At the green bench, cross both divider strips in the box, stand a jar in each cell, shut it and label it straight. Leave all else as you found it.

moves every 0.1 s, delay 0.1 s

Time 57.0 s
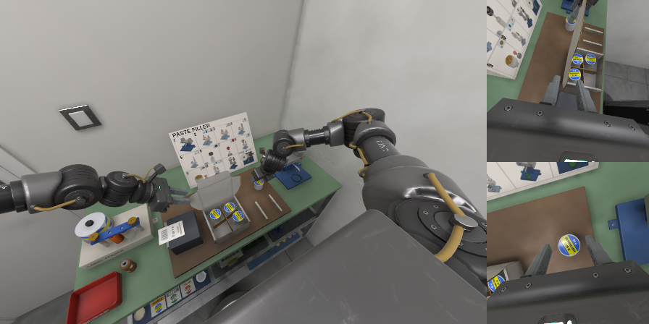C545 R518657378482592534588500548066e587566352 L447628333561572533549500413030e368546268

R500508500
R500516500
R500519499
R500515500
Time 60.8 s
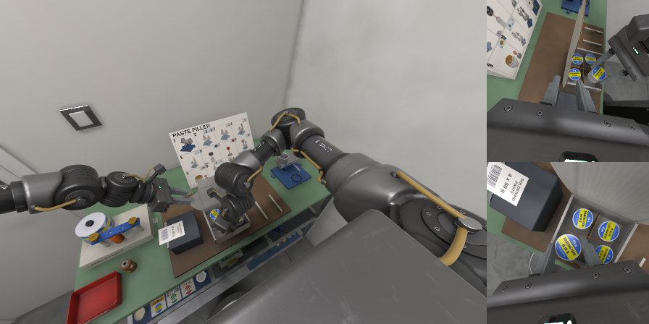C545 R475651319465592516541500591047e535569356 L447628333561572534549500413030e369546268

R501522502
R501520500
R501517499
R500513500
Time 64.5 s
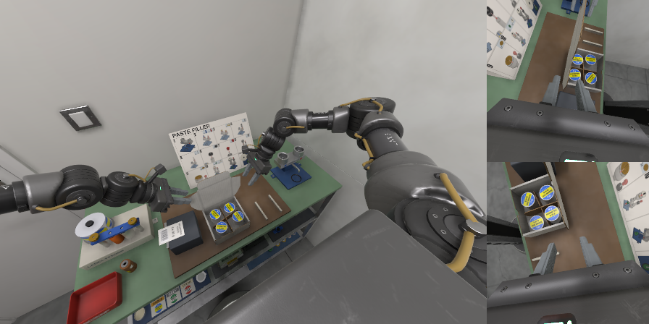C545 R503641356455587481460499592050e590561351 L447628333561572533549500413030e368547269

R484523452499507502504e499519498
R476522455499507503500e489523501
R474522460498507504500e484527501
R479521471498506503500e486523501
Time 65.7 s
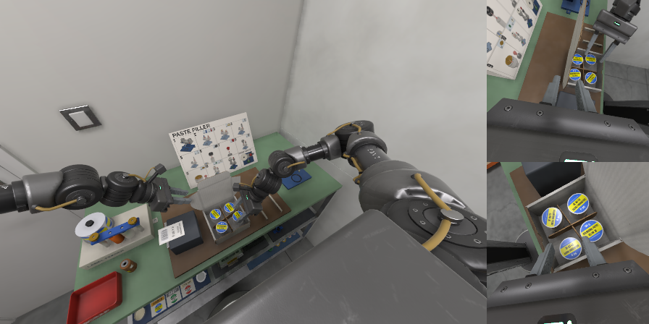C545 R491657330447584486475500597054e585575350 L447628333561572533549500413030e369547269

R501508501500505500500
R500510501500503500500
R500511500
R500509499
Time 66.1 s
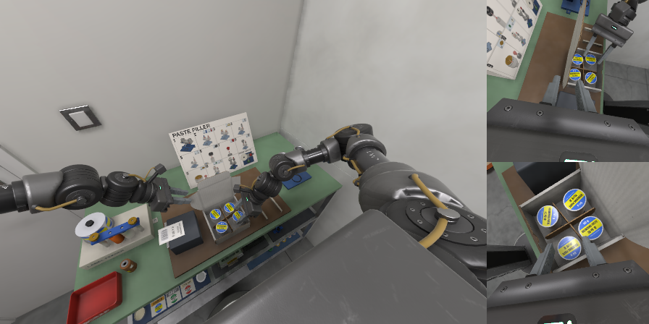C545 R491661331447584489480500598054e585578349 L447628333561572533549500413030e368547269

R500505500
hold
hold
R500500499500500500488
hold
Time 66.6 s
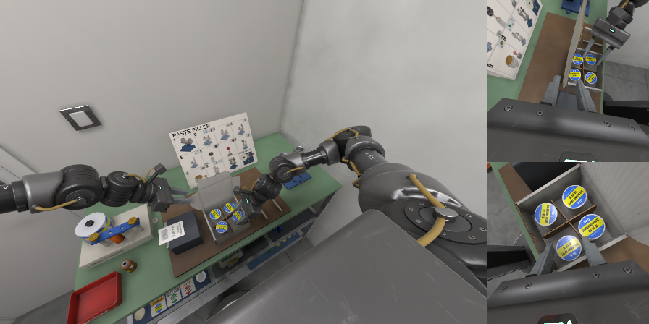C545 R491662331447584489480500598054e585579349 L447628333561572533549500413030e369547269

hold
hold
hold
hold
hold
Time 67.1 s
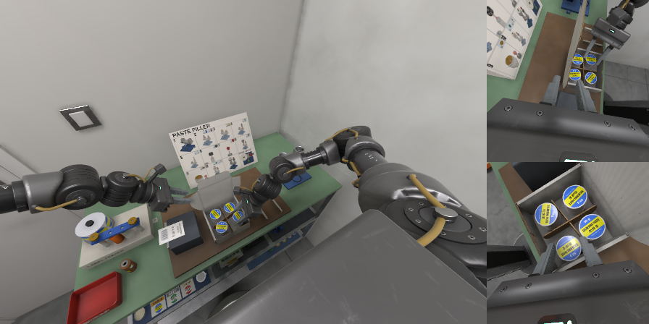C545 R491663330447584489480500598047e585579349 L447628333561572533549500413030e369547268

hold
R500499500500500500493
R499499498
R497500496500500500504
R496500494
R495500493
R496500494
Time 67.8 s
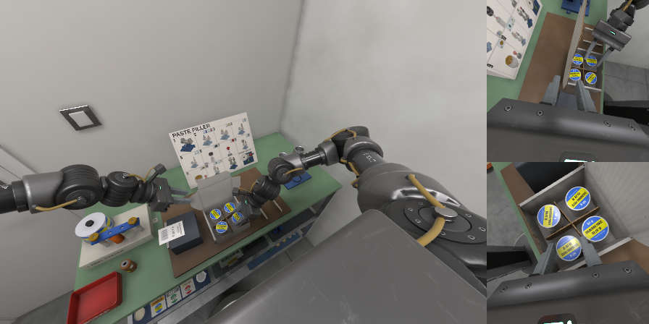C545 R490663328447584489480500598047e583580349 L447628333561572533549500413030e369547268

R497500496500500500510
R499499498500500500507
hold
hold
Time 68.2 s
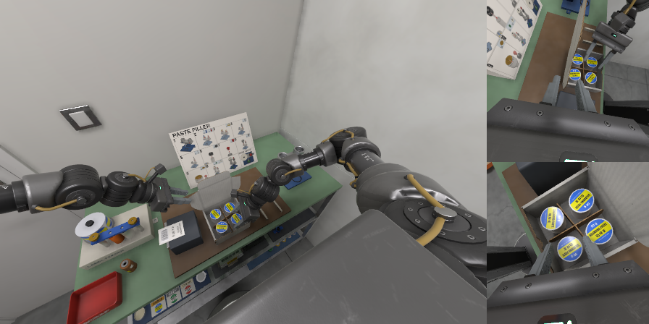C545 R489662327447584489480500598056e582581349 L447628333561572533549500413030e369547269

hold
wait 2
R500492501
R499483500
R494481491500502499500
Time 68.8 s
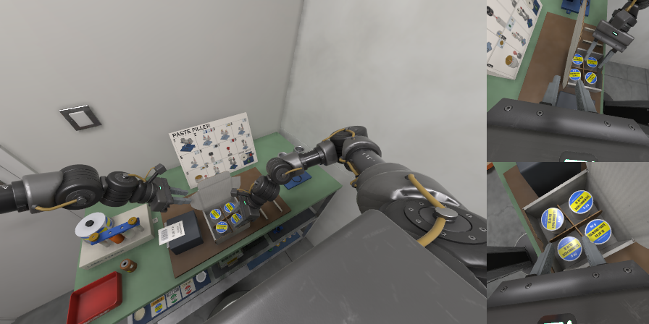C545 R489660328447584489480500598054e582580350 L447628333561572533549500413030e369547268

R489486479500504497500
R481492466501507494500
R476497459501509493500e433502512
R475500459501509493500
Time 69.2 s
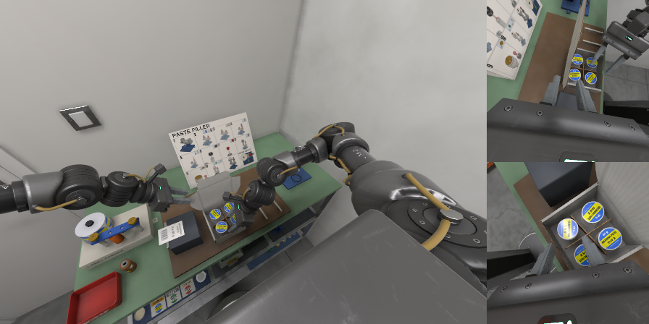C545 R482655315452587494489500599054e566579354 L447628333561572533549500413030e368547268

R479503464501508494500
R485505475501506495500
R491508484500504497500
R497512493
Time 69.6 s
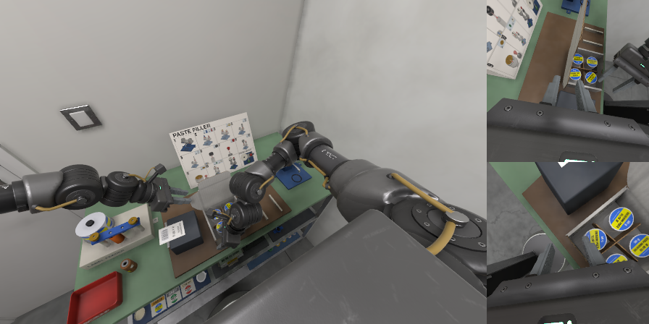C545 R476657305457590499497499600054e545579355 L447628333561572533549500413030e369547269

R500515497
R501514500
R500511501
R500507503
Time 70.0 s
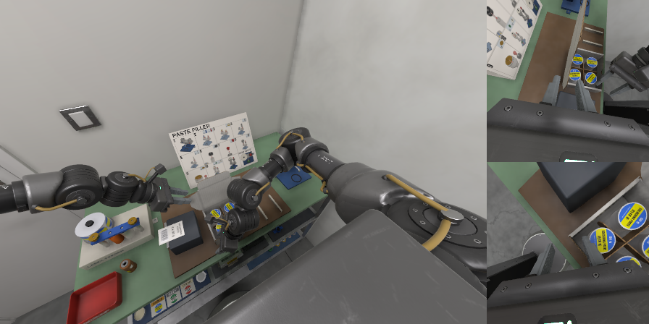C545 R475663304458591499498500600054e543585352 L447628333561572533549500413030e368547268

R500502505
R500500507
R500499506
R500498503
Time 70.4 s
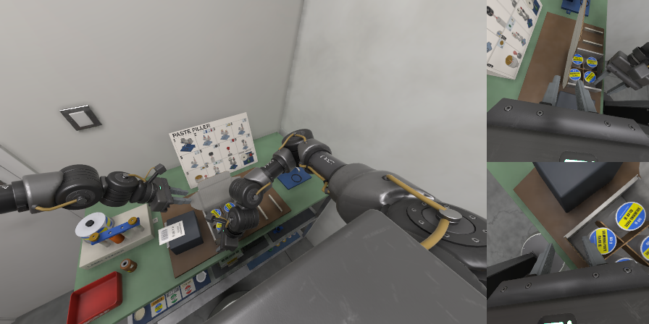C545 R475663306458591499498500600054e545585353 L447628333561572533549500413030e369547269

R500495499500500500497
R500483499
R502469502500500500494
R508461513500497500500
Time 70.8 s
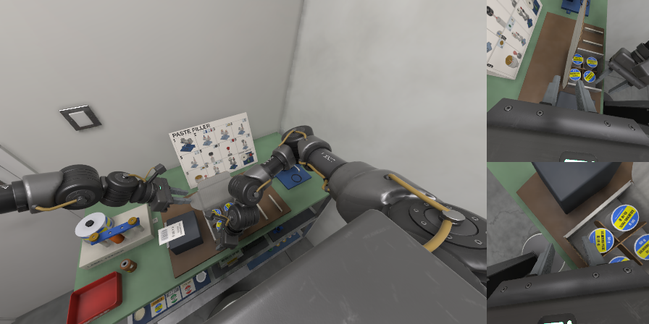C545 R475659306457591499498500600048e545582353 L447628333561572533549500413030e369547268

R516459525500494500497
R522460534499492500500e548458509
R525463536499491500500e553461504
R524465538499491501500e555466498
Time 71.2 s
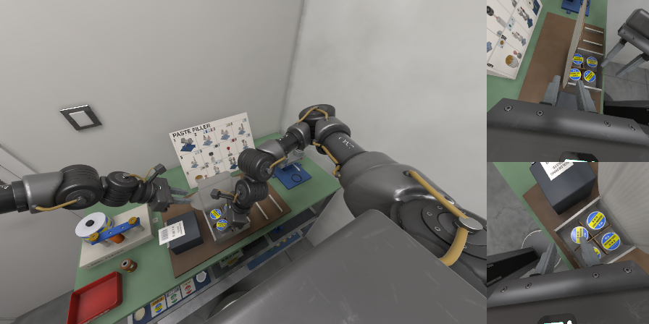C545 R482642317458590495490500599045e555566358 L447628333561572533549500413030e369547268

R522466540500492501494
R519469543500492501500
R517471546500492501500
R513475549499491501500
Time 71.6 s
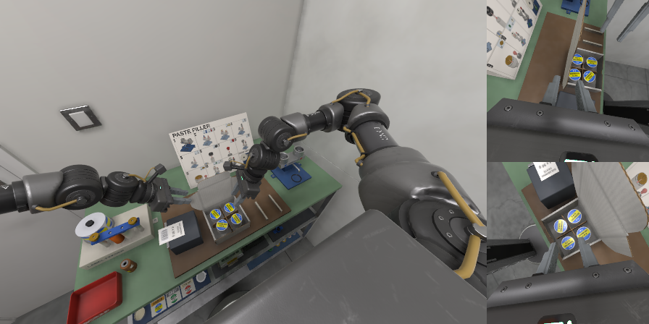C545 R491628334457590490478500597039e577554356 L447628333561572533549500413030e369547269

R508479551499491501495
R503486555500491501500
R497493555500491502500
R491506551500489502500e475497506
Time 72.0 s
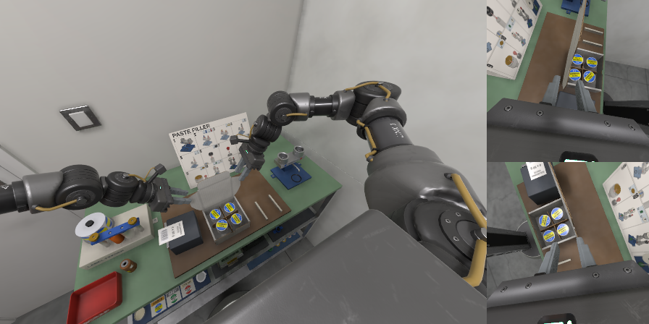C545 R493621358457588483464501593034e582548354 L447628333561572534549500413030e368547269

R488519544500489502500
R490527527500491501500
R493528510500495501500
R497520500
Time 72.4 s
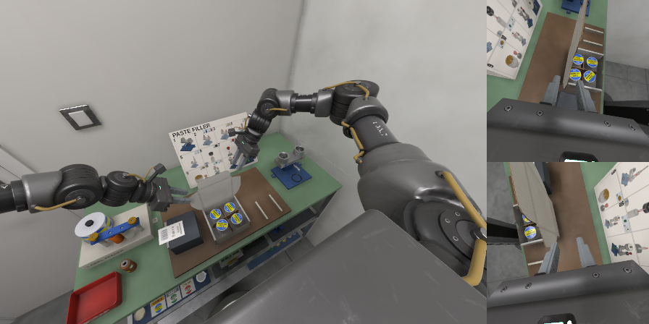C545 R490628370458587476452501588034e573549356 L447628333561572533549500413030e369546268

R500508499501500500500
hold
hold
hold
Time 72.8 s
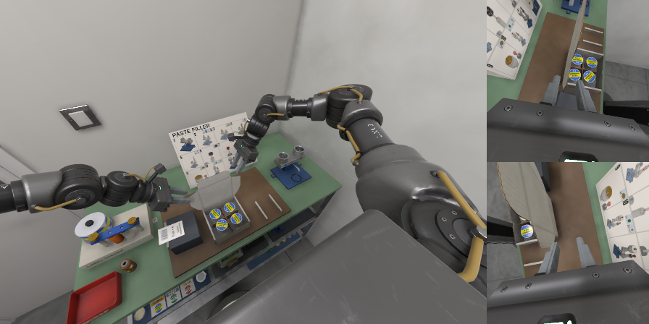C545 R489631371458587477452500588034e571552357 L447628333561572534549500413030e368546269

R499503498 L507509504
R499506495 L515518507
R499509493 L520522510
R499509494 L520521510
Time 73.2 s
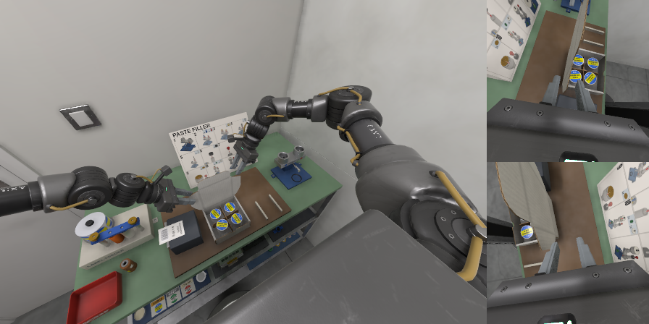C545 R489633369458588477452500588034e571553357 L451633335561572533548499413030e371549271

R499508493 L517520509e517513515
R499506494 L513517507e515511513
R499504496 L508510504e508507506
L503503501
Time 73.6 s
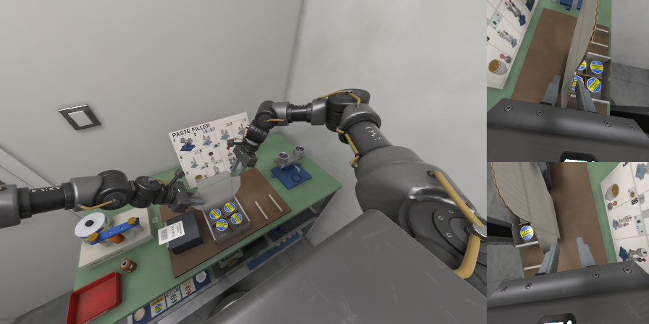C545 R489636367458588477452500588034e572554357 L458640339561572533548499412030e378555277

hold
L499500499500500500470
hold
hold
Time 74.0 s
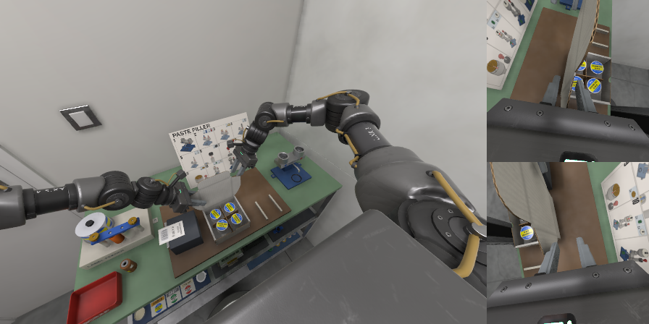C545 R489637367458588477452500588034e571555357 L458641339561572533548499413026e378557277

hold
hold
hold
R501499499
R505499495
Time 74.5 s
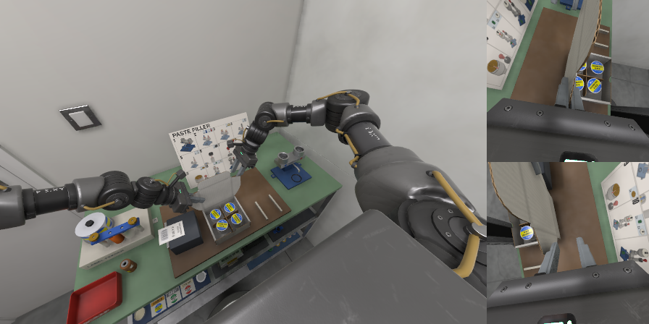C545 R489637367458588477452500588034e571555357 L458641339561572533549500413002e378557277

R509500490
R510500486
R507500484
R503500483 L500500500
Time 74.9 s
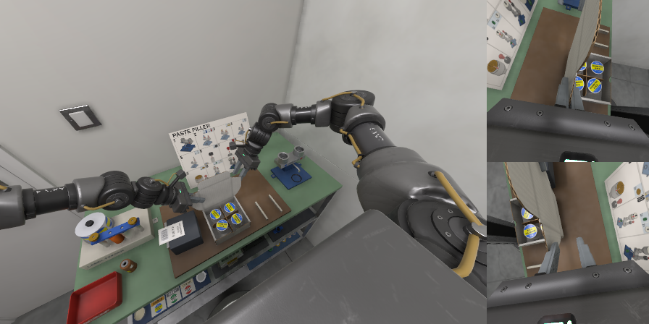C545 R492637363458588477452500588034e576555356 L458641339561572533548500412001e378557277

R498500482
R493500482
R489500485
R486500488
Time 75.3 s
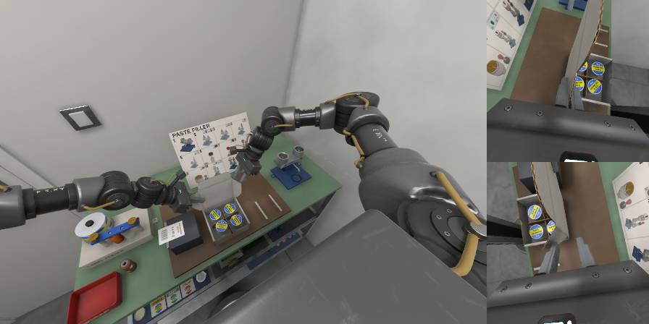C545 R491637356458588477452500588034e576556356 L458641339561572533548499412001e378557277

R484500491
R482500495
R482499499
R488499500
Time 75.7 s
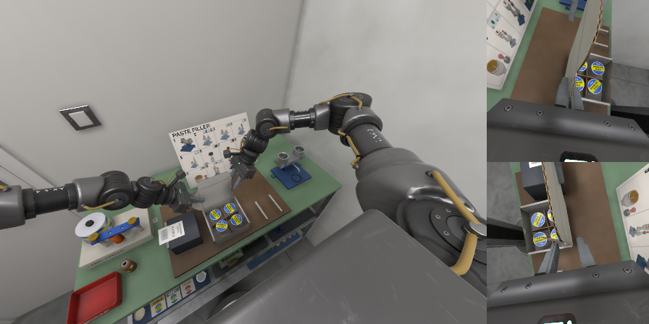C545 R486637353458588477452500588034e573557357 L458641339561572533548499412001e378557277

R497499501
R511497504
R522493509
R522482516
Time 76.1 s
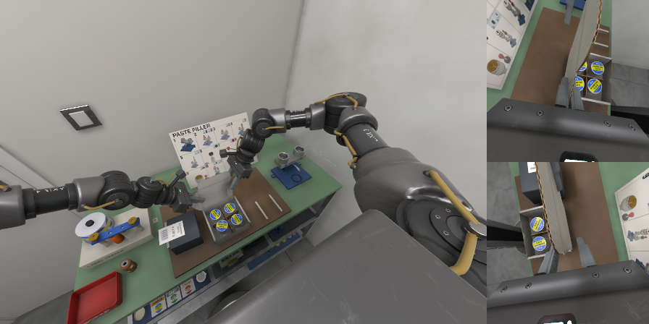C545 R486636354458588477452500588034e574556357 L458641339561572533548499413001e379556277

R514471521500500500505
R496464522
R479465517500500500508
R466472506e469481505
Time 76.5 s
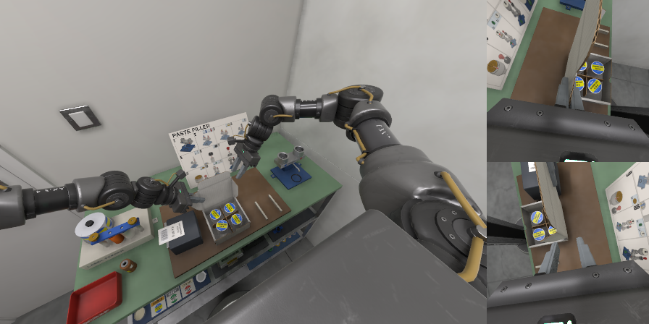C545 R489626361457587477452500588035e575550356 L457641339561572533548500413001e378557277

R462480496 L500500500500500500500
R467489489
R476495485
R491497483
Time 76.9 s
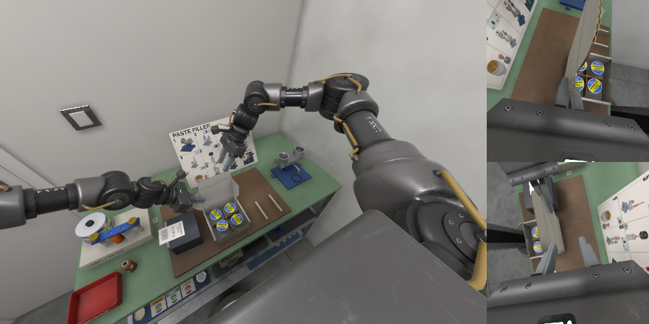C545 R476617361458588477452500588042e564545358 L458641339561572533548500412001e379557278

R504498481500500500503
R511501481
R511506481 L500500500
R510512483
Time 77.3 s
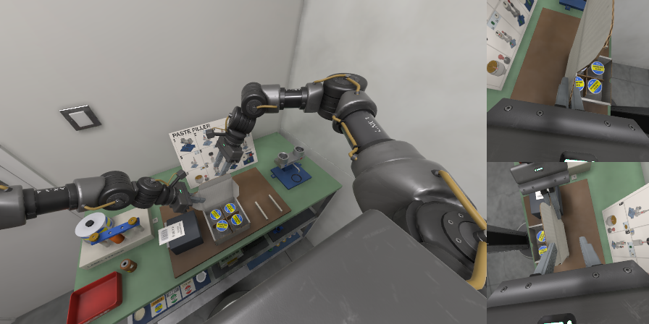C545 R475617353457588477452500588044e566546358 L458641339561572533548500412001e378557278

R508518486
R505522491
R503524496
R500523501
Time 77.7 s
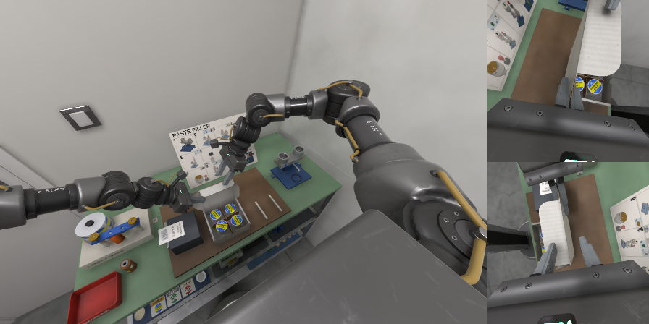C545 R477623348457587477452500588044e568550358 L458641339561572533548501412002e378557278

R499521504
R498514503
R499507502
hold
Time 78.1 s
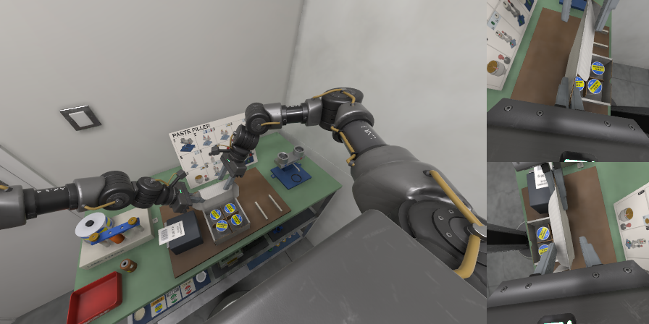C545 R477630349458587476452500588045e566554358 L458641339561572533548500412001e378557278

R500501501501500500460
R500501500501500500460
R500500500500500500460
R500499501500500500466
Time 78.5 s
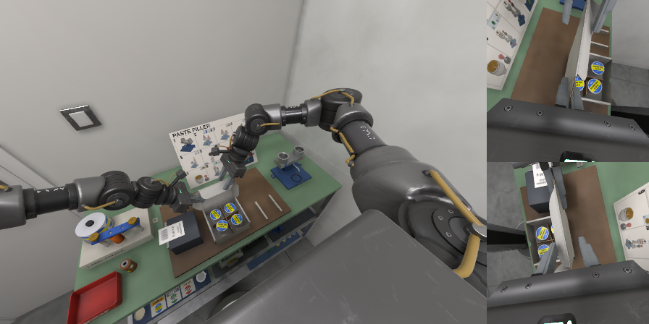C545 R477631349458588477452500588027e566555358 L458641339561572533549500413001e378557278

hold
hold
hold
hold
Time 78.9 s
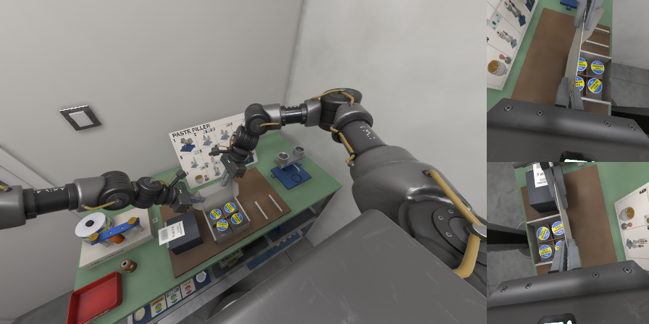C545 R477631349458588476452501588005e566554358 L458641339561572534549500413001e378557277

hold
hold
L500500499500500500527
hold
hold
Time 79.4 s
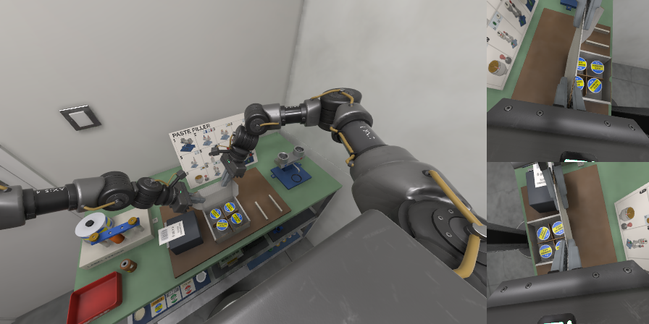C545 R477631349458588476452501588004e566554358 L458641339560572534549501413013e378557277

hold
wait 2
L497498498499501501500
L491496493498503502500
L486494489498504504500
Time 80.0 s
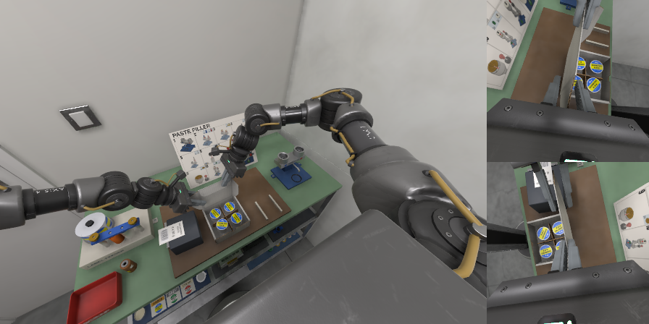C545 R477631349458588477452500588004e566554358 L457641339560572533548500412028e378556277

L484494487498504504500
L485493487498505505500
L486493487497506506500
L491494486497506506500
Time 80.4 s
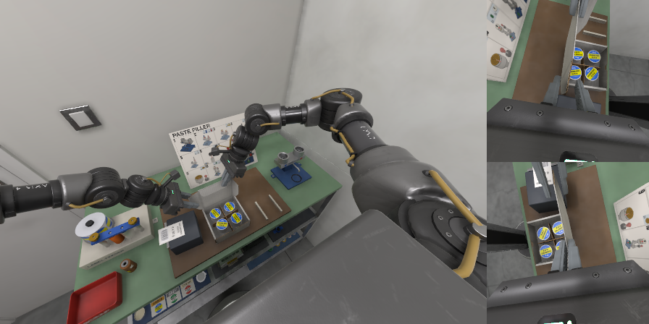C545 R477631349458588477452500588004e566554358 L451638333557577527542500409028e375548275

L499497485498504504500
L508500485499502502500
L514501487
L518500491
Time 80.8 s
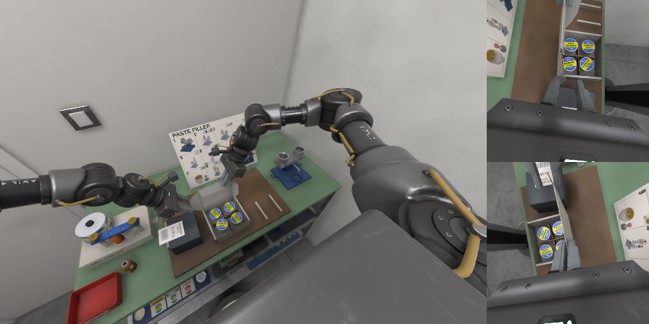C545 R477631349458588476451500587004e566554358 L450637328555581522538500407029e375545275

L520500496
L520500502
L518500507
R500500499500501501520 L511499506
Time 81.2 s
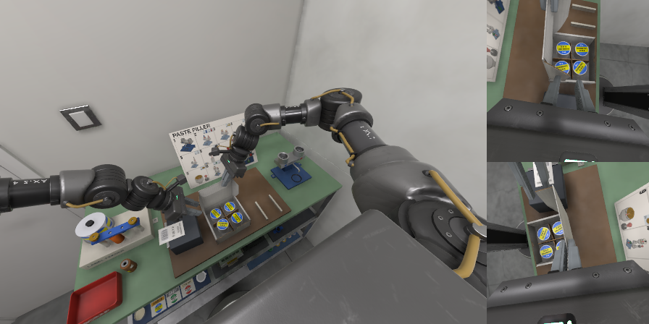C545 R477631349458588476451500587004e566554358 L457637326554581522537500407028e379546278

R501501496 L501499499
R501496494500500500534 L492499494
R502487494 L486500493e492496493
R506479498501497500500 L488500496e493496494
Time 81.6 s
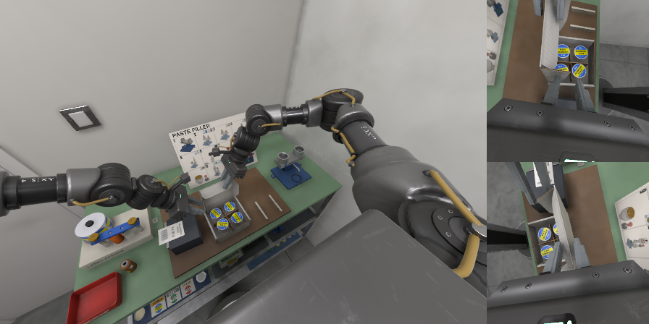C545 R478629348458588476452500588037e567553358 L458637326554581522537500407028e378546277

R514478505501493499500 L494500498
R525484514501488499496
R536494522501485498500e514483497 L500500501
R538509522502484498491
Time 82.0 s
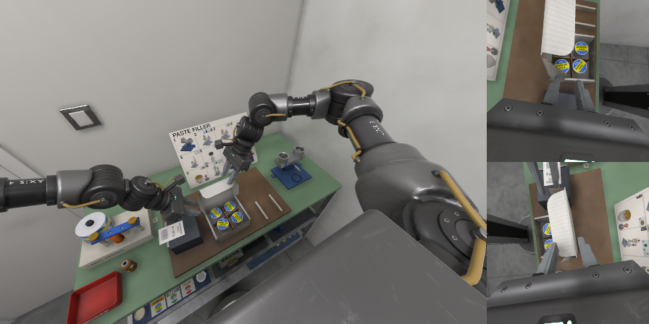C545 R483622350461588474444499583038e571548357 L456637326555581522537500407028e378545277

R530526519502483498500
R517536510502484497500
R503535502501487497500
R492525495501492498500 L500500499
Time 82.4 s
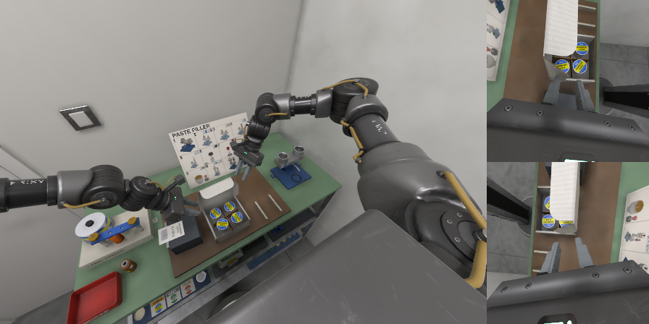C545 R495631358470590468426499568029e571548357 L455637326554581522537500407028e377545277

R485512490 L501500497
R484502488501499500504 L504500497
R487499488 L507500499
R490499491 L509500501
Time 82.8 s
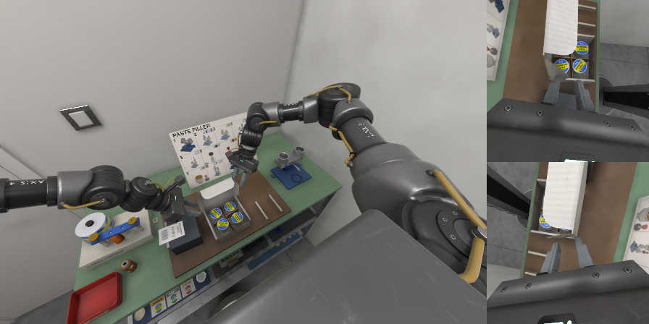C545 R491637354474591467421500562029e564552358 L456637325555581522537500407028e378545277

R492500493 L508500503
R493500496 L506500502
R496500498
hold
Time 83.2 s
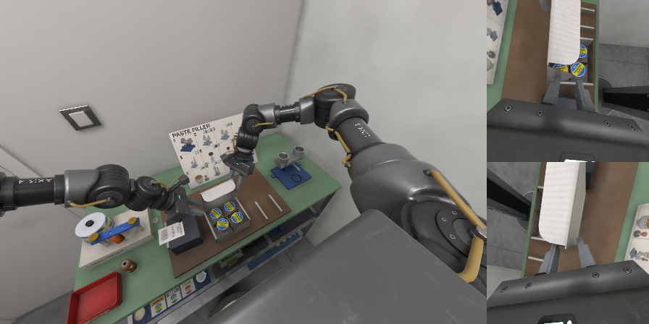C545 R487637351474591467421500562033e561552358 L459637326555581522537500407028e380546278

hold
hold
R503500497500499500500 L504502497500498500500
R506501493500497500500 L508504493500497500500
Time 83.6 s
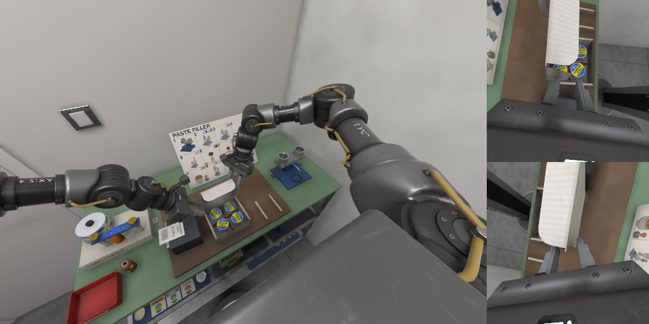C545 R487637351474591467421500562033e561552359 L459637326555581522537500407028e380546278

R509503489 L510506488
R510504486 L510507486
R511506485 L509509485
R510507484 L509510486
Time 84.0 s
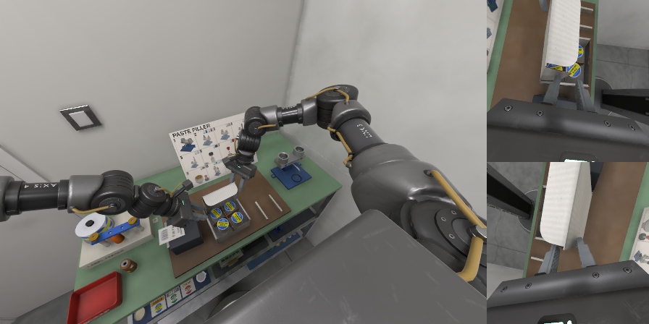C545 R491638347475591467420500560034e566553358 L463640321554581523540500408028e380549279

R510510484 L509513485
R510511484 L508515486
R510513485 L507516487
R509515486 L507518488
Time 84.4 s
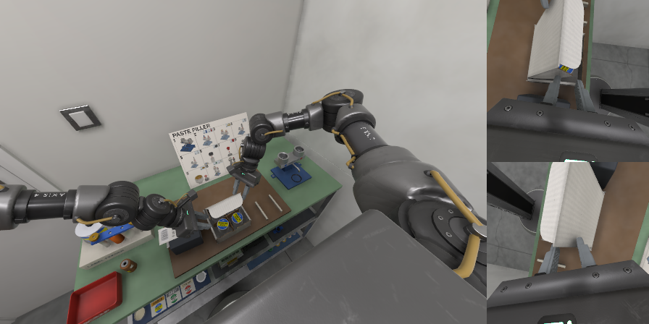C545 R494642341475591467420500560034e569556358 L466645316554581523540500408028e380553279

R509517488 L507520489
R508517490 L506519489500499500500e503516501
R505512494 L506510484500496499500e500513498
R503505498 L509499478501492498500e497509496
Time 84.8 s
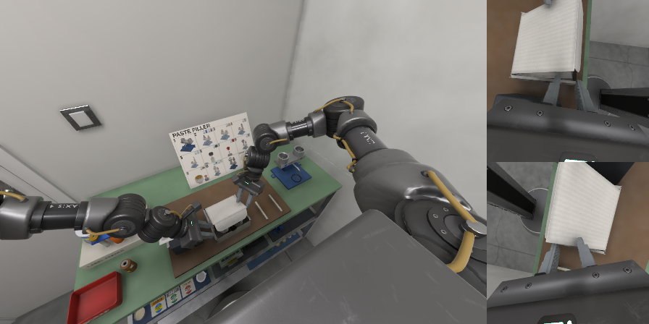C545 R498648336475591467420500560034e572560357 L468652311554581524540500408028e381560280

L514491475502490498500
R501500500 L521488478502489498500
R501500500 L529488489502487497500
R502501501 L532491500502486497500
